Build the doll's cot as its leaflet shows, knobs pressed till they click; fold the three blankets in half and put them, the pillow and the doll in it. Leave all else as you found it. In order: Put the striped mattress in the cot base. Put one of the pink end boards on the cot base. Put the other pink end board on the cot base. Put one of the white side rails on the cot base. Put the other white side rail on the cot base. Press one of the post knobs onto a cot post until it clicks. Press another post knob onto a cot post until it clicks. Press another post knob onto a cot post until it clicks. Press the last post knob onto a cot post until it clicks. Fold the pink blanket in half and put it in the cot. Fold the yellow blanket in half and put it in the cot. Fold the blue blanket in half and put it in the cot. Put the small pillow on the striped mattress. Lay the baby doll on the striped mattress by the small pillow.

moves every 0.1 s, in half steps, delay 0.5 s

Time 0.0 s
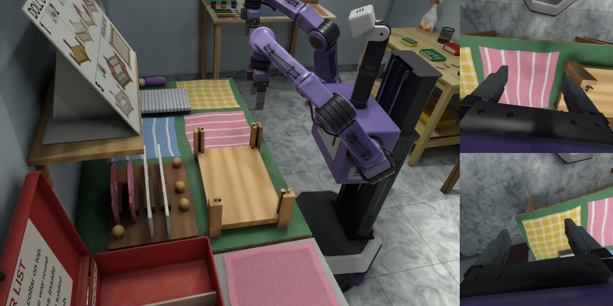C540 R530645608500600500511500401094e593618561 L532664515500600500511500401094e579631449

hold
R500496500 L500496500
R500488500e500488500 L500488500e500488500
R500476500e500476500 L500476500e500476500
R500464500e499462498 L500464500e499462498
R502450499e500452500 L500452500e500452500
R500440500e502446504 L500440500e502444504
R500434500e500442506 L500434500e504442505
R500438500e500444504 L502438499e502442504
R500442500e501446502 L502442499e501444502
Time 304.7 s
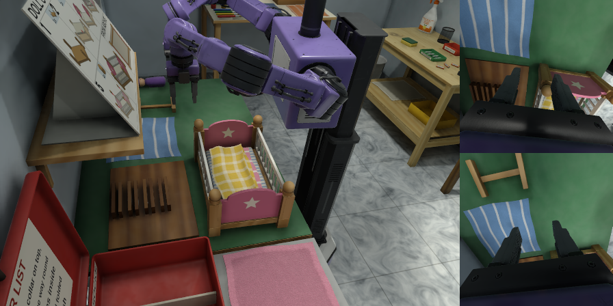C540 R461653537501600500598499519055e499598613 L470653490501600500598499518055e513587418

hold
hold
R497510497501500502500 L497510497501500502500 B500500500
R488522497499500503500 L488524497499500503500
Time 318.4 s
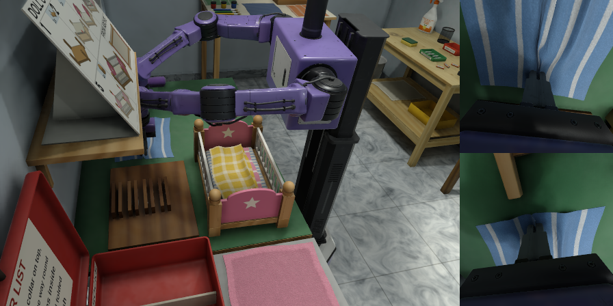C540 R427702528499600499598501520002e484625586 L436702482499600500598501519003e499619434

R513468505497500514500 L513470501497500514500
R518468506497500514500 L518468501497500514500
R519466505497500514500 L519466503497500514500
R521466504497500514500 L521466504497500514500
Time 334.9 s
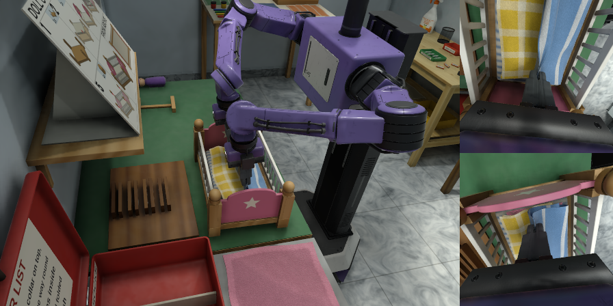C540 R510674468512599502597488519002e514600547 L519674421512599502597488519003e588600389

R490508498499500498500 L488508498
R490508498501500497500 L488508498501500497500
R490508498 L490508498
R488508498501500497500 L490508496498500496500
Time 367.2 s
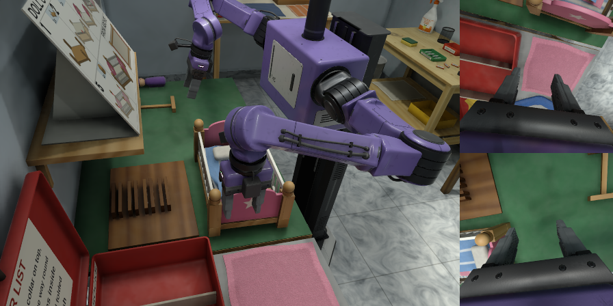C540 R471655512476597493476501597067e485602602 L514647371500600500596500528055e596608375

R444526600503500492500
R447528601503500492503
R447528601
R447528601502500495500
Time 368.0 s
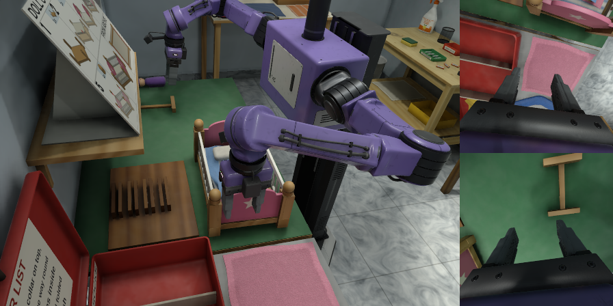C540 R451662547489599497476501597070e500613621 L513647372500600500596500528055e596608375

R447528601502500495500
R447528601502500495500
R449530595502500495500
R451532590502500495500
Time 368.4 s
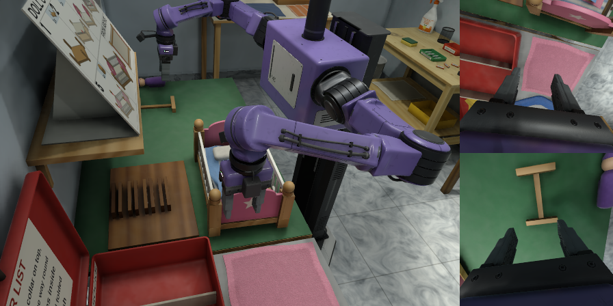C540 R443666562492600497477501597070e505616624 L514647372500600500596500528055e596608375

R456536581503500497500
R459538574503500497500
R466544564
R471548554
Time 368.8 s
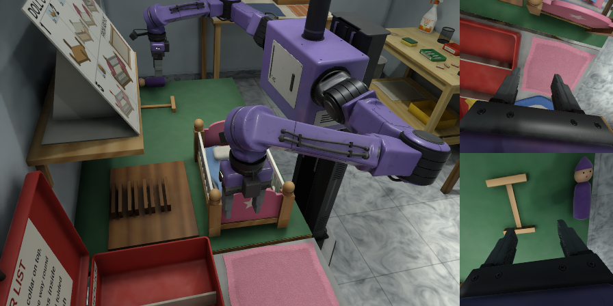C540 R434671579497600498477501597070e507617625 L514647372500600500596500528055e596608375

R477546542
R482542534
R488532527
R491524519
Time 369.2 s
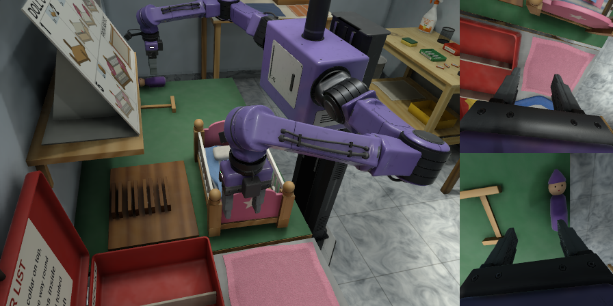C540 R426678594500600499477501597070e505618624 L513647372500600500596500528055e596608375

R494514511
hold
hold
hold
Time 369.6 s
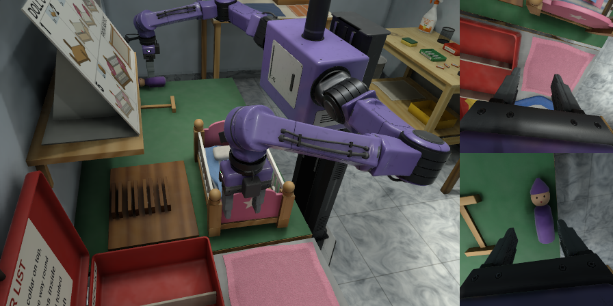C540 R423685600500600500476500597070e503618623 L513647372500600500596500528055e596608375

R504504500500502500500
R510512502
R515522505
R518528507500502500500
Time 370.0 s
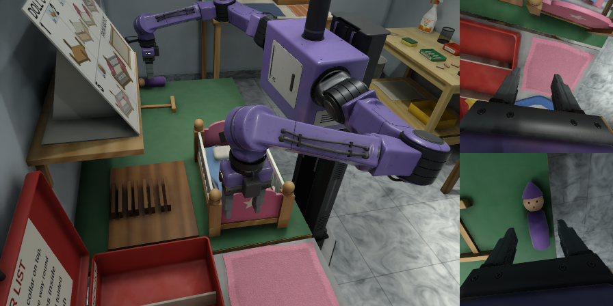C540 R422687602500600500476500597070e502618622 L513647372500600500596500528055e596608375

R518532507
R516532506
R512532503
R507532501
R504532500
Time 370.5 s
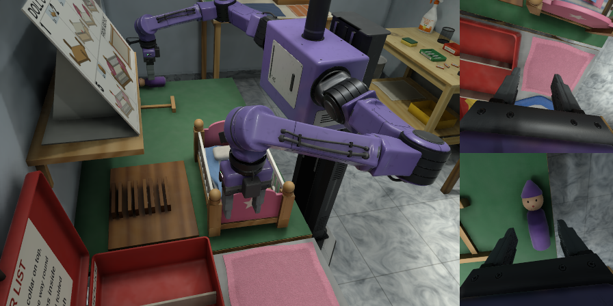C540 R424690602500600500477500597070e504619623 L513647372500600500596500528055e596608375

R503532501
R503526501
R503520501
hold
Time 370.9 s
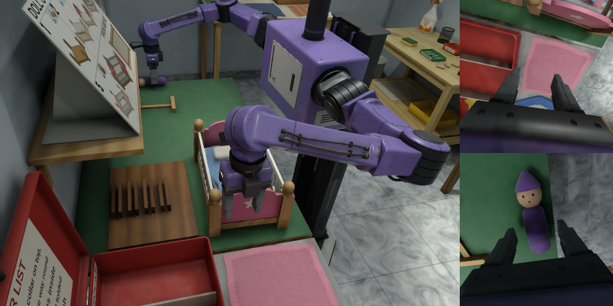C540 R426695603500600500478500598070e505620624 L513647372500600500596500528055e596608375

hold
R500502500
hold
hold
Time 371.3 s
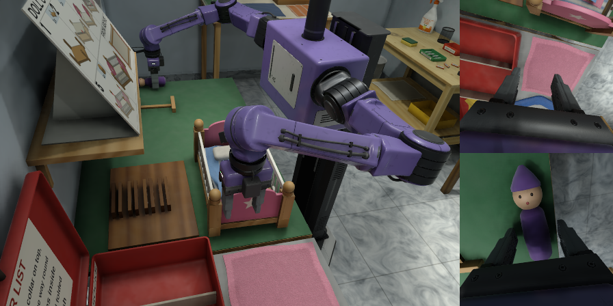C540 R427700603500600500478500598070e504620624 L513647372500600500596500528055e596608375

hold
R500500500500500500495
hold
hold
hold
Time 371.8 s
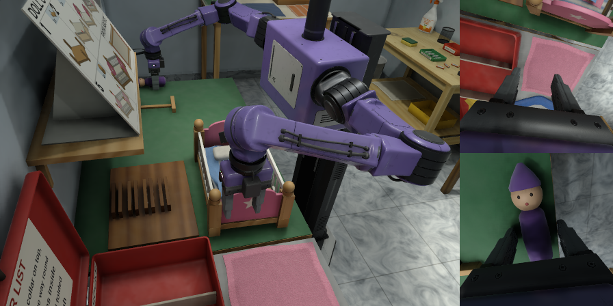C540 R427701603500600500478500598070e504620623 L513647372500600500596500528055e596608375

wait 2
R500500500500500500495
hold
R500500500500500500495
hold
R500500500500500500495
hold
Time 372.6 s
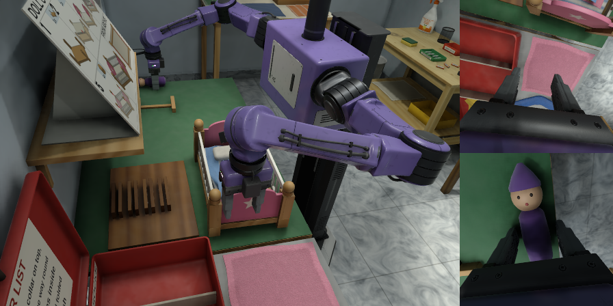C540 R427701603500600500478500598061e504620623 L513647372500600500596500528055e596608375

R500498500500500500495
hold
R500500500500500500495
hold
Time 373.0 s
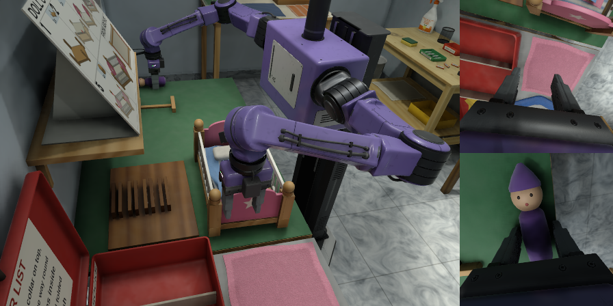C540 R427701603500600500478500598051e504620623 L513647372500600500596500528055e596608375

R500500500500500500495
hold
hold
hold
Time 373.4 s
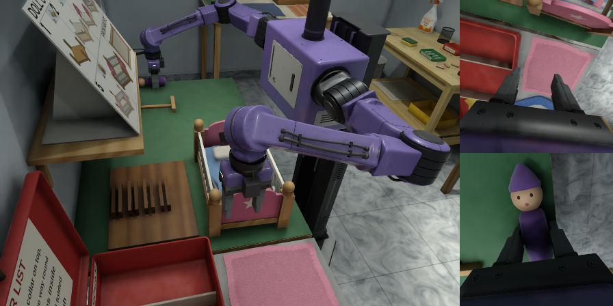C540 R427701603500600500478500598041e504620623 L513647372500600500596500528055e596608375

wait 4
R500494500
R500486500
R500476500
R502466499
R502456499
R502448499
R504444494500504500500
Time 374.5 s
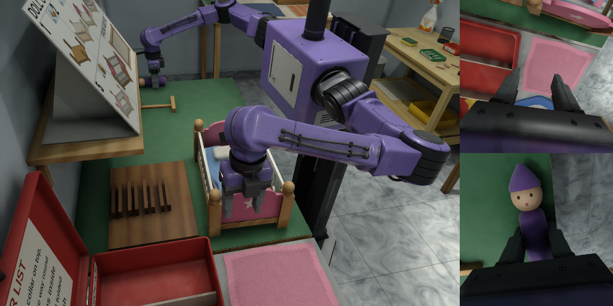C540 R427700603500600500478500598041e504620624 L513647372500600500596500528055e596608375

R509442485500508500500
R516442471500512500500
R525442461499514498500
R532442447499520498500
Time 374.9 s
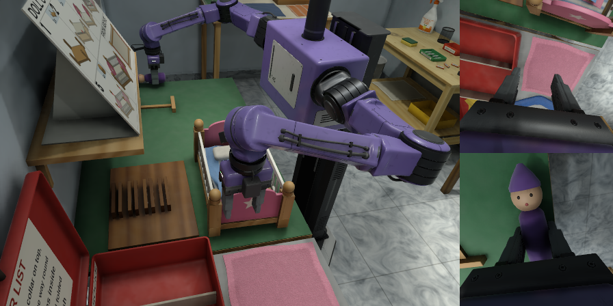C540 R427694603500600500478500598041e506620625 L513647372500600500596500528055e596608375

R539442438500524500500
R542444430500526500500
R546444429499528498500
R545444427499528498500
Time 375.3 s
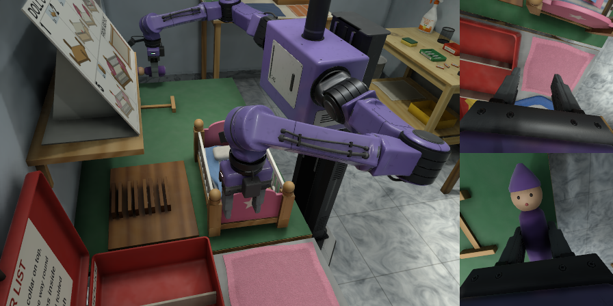C540 R430683598499600500485500599041e508619626 L513647372500600500596500528055e596608375

R546448424499528498500
R545452422500528500500
R546458420502528499500
R546464418502528499500
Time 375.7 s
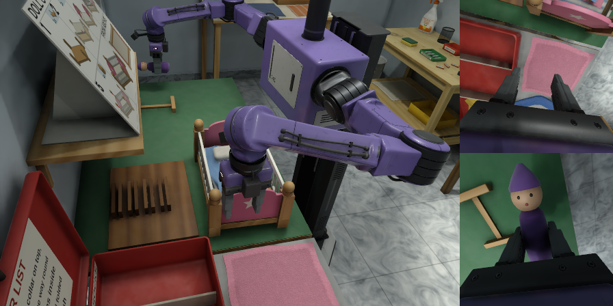C540 R436675588499600500498500600041e511619627 L514647372500600500596500528055e596608375

R547470415500528500500
R548476412500528500500
R548480412501528502500
R548482412501528502500
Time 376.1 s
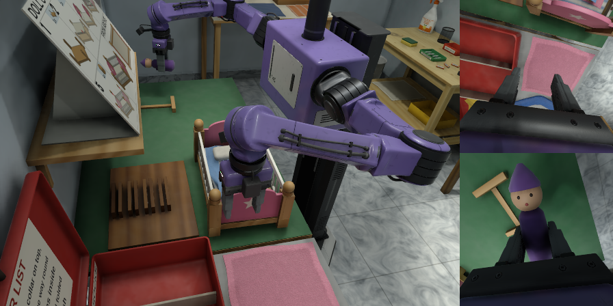C540 R443666576499600500514500599041e510618627 L513647372500600500596500528055e596608375

R547484411501528502500
R547484411500528500500e457476466
R547484411500530500500
R548482412501530502500
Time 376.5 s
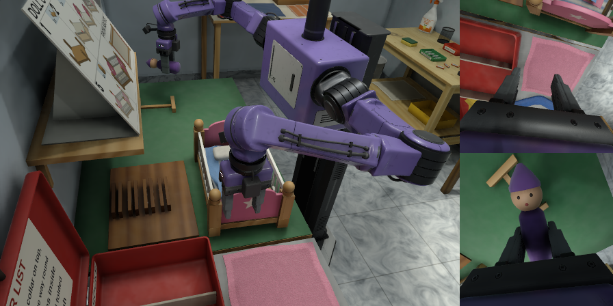C540 R451662561499600501530499595041e505615624 L513647372500600500596500528055e596608375

R548482412501528502500
R548482412501528502500
R547484411499528503500
R547484411499528503500
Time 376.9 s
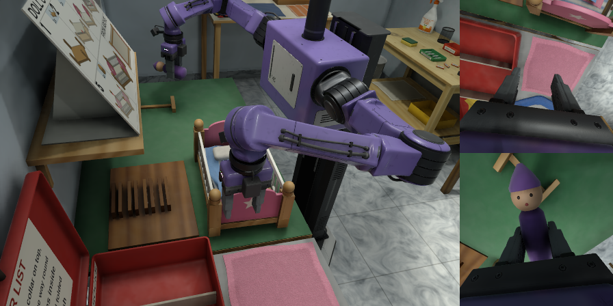C540 R459659544498600502547499588041e499610619 L513647372500600500596500528055e596608375

R547482411499528503500
R549482410500528500500e463452422
R549482410500528500500e467454416
R547482411501528502500e472454414
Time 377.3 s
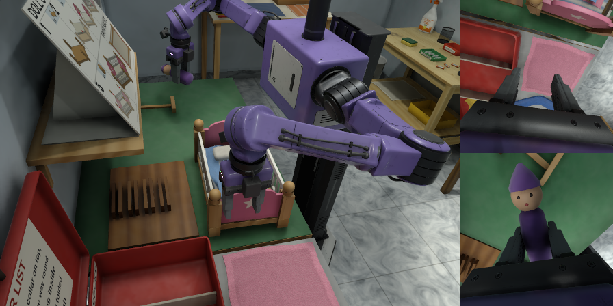C540 R467656529497600503561499579041e491603610 L513647372500600500596500528055e596608375

R548484412501528502500
R548484412501528502500
R548486414501526502500
R547490417501524502500e496462408
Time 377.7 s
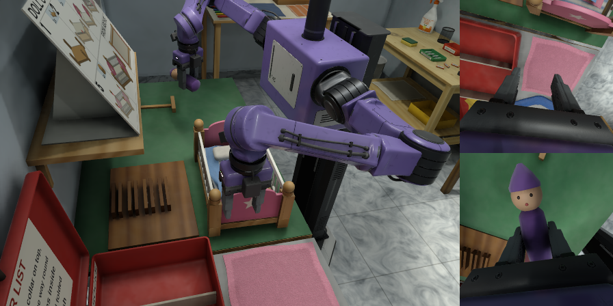C540 R475653514497600505573499568041e485594597 L513647372500600500596500528055e596608375

R546492420501524502500e499468411
R545496422500522500500
R546500424500520500500
R546502424501518502500
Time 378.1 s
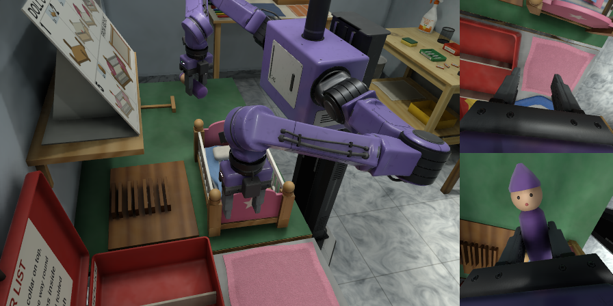C540 R482651500496600506583500556041e482586581 L513647371500600500596500528055e596608375

R547502426501518502500e515482413
R547502426501518502500e518486414
R547504426502518499500e521490415
R548504428502518499500e525490416
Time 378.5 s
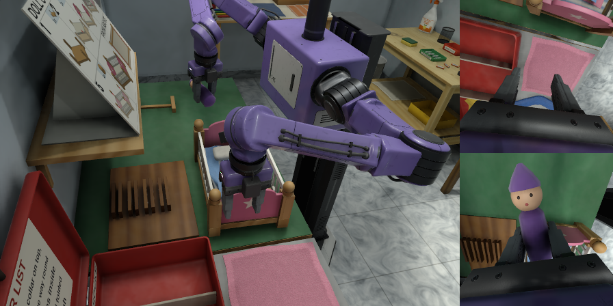C540 R489650488497600508589500546041e482581566 L513647371500600500596500528055e596608375

R547504426503518501500e530494416
R546506429501518502500
R542508430501518502500
R537512434500516500500
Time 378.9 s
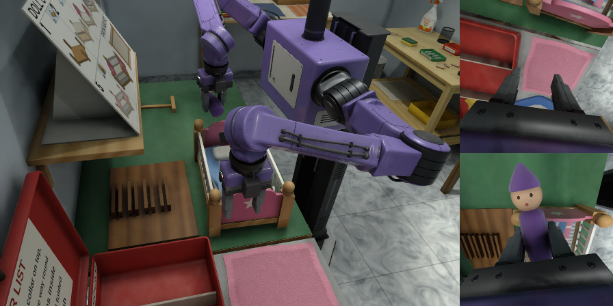C540 R497651475497600509593500536041e485578551 L514647371500600500596500528055e596608375

R533518440500512500500
R527524445500508500500
R521530452500506500500e517524447
R516536461e510528457
